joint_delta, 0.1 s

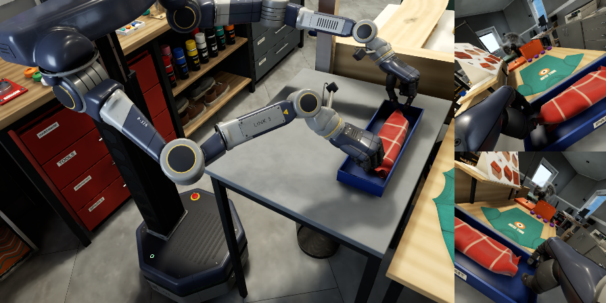R joints 2 65 -65 57 19 -59 64, 695 38 60, 23 16 -96, 97 -7 22, 10, tips 15 29 124, 15 64 125, 7 44 74, -10 40 66, -22 39 60. L joints 40 78 -86 42 106 -37 -23, 733 306 61, 18 -22 -96, -95 20 -22, 0, tips 16 -37 123, 16 -59 125, 7 -44 68, -10 -41 60, -21 -40 54. Torso joints 571. Base. Camera 735 -605 691, -43 60 -68, 87 47 -13

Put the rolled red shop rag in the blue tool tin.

R523513514560536431477501t500499500i500500500m500500500r500500500l500500499 L530545471538511463541509t500508501i499495501m500500504r500501503l500501502 T499 B500500500
